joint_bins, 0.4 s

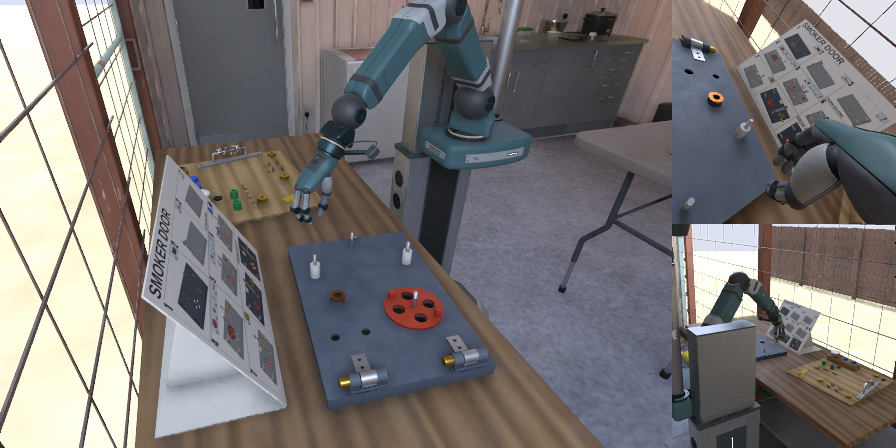R joints 66 34 94 14 0, 328 -578 112, 0 0 -100, 40 -92 1, 20, tips 15 30 124, 24 65 125, 6 65 125. Torso joints 630. Base. Camera 1078 -796 581, -80 29 -53, 33 94 1

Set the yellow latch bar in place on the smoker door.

154 102 174 108 128 56 128 128 128 128 128 128 128 128 128 128 128 128 128
